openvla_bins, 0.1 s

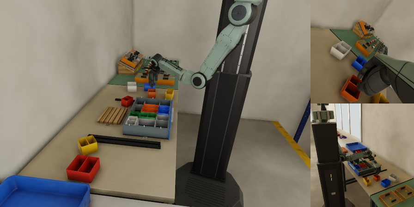R -27 -152 1573, -4 89 46, -9 -46 88, 10, tips 20 41 149, 31 70 150, 8 70 150, -13 49 80. Base. Camera 653, 4 -90 -43

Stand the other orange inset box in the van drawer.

127 136 132 128 129 130 22 128 128 128 128 128 128 128 128 128 128 128 128 128 128 128
